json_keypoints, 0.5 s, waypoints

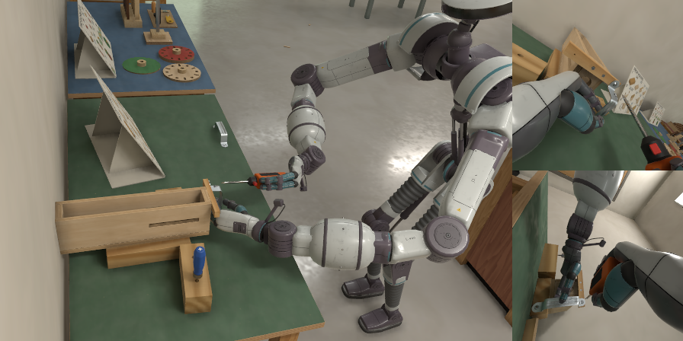R 744 118 959, 99 7 -9, -2 87 49, 36, tips 15 29 152, 29 83 154, 6 88 154. L 875 130 897, 6 -96 -26, -100 -6 0, 8, tips 20 -43 153, 29 -72 155, 5 -72 155. Base. Camera 1193 1219 1888, -29 -75 -60, -96 26 13
{"right": {"points": [624.3, 109.5, 969.5, 744.0, 93.3, 945.6, 743.1, 142.0, 972.7], "thumb": [14.7, 29.4, 152.0], "index": [28.9, 83.5, 154.5], "middle": [6.2, 87.6, 154.0]}, "left": {"points": [868.1, 245.3, 927.8, 860.7, 128.8, 896.5, 889.1, 130.5, 896.6], "thumb": [20.4, -43.1, 152.8], "index": [28.7, -72.2, 154.9], "middle": [4.5, -71.6, 155.5]}, "base": [0.0, 0.0, 0.000]}

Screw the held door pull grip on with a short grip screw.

{"right": {"points": [608.9, 103.7, 970.8, 728.6, 93.8, 950.6, 727.9, 129.5, 971.1], "thumb": [17.6, 66.4, 139.9], "index": [28.9, 58.6, 145.6], "middle": [6.5, 74.1, 149.9]}, "left": {"points": [866.5, 257.2, 928.2, 854.6, 140.5, 897.3, 890.4, 142.4, 897.2], "thumb": [21.5, -41.0, 152.8], "index": [29.7, -75.3, 154.7], "middle": [5.8, -78.6, 153.5]}, "base": [0.0, -0.6, 0.000]}
